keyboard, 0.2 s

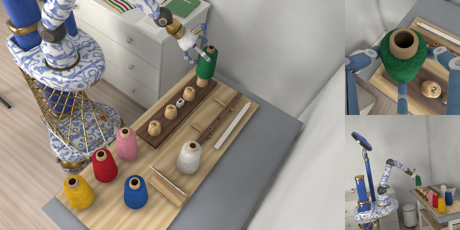R 206 784 870, 76 65 -7, -40 37 -84, 77, tips 0 -43 147, 37 24 147, -46 26 146. Base. Camera 1794, 7 82 57, 100 -8 0

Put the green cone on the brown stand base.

> a1 f24 s1 x15
